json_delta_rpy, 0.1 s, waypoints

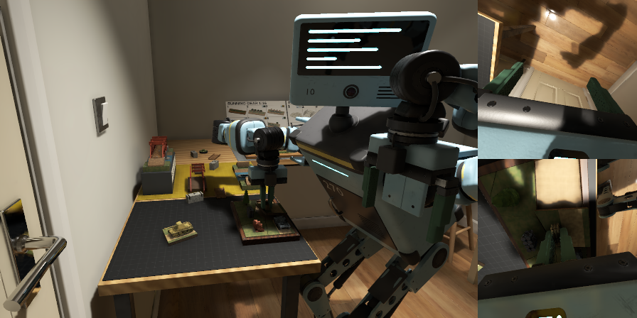R 369 -55 53, 0 1 -100, -98 20 0, 11. L 368 394 230, 0 0 -100, 0 100 0, 110. Base. Camera 753 689 442, -35 -89 -28, -93 36 0

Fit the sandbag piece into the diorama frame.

{"right": {"position": {"x": 2.2, "y": 5.6, "z": -2.0}, "rotation": {"roll": 0.1, "pitch": 0.3, "yaw": -0.6}, "grip": 0.00}, "base": {"forward": 0.4, "left": 0.1, "turn_left": 0.0}}
